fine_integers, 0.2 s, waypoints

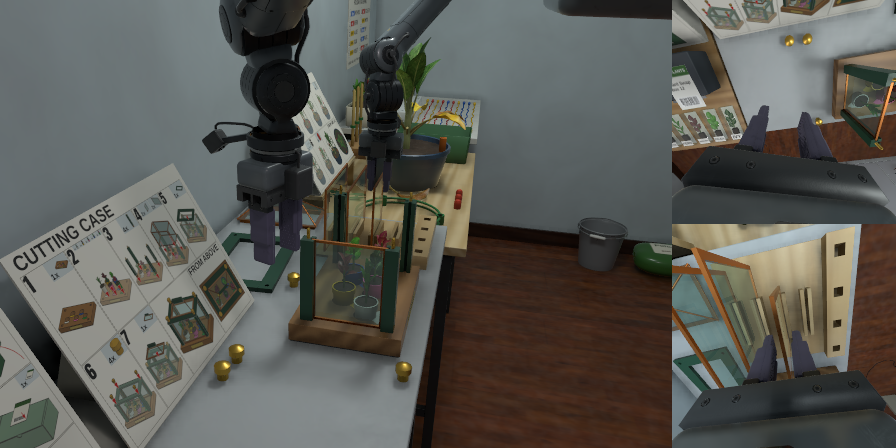R 371 -337 135, 0 0 -100, -100 1 0, 24. L 410 287 247, 0 0 -100, -35 -94 0, 42. Base. Camera 182 961 571, 20 -90 -38, -97 -23 3
37120,-33668,13543,-22080,22292,2,2412,40993,28714,24688,30894,-5586,-49,4228,0,0,0

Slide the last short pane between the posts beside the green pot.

37159,-33633,13636,-22128,22324,31,12,40950,28690,24682,30885,-5659,-82,4228,-18,-11,0
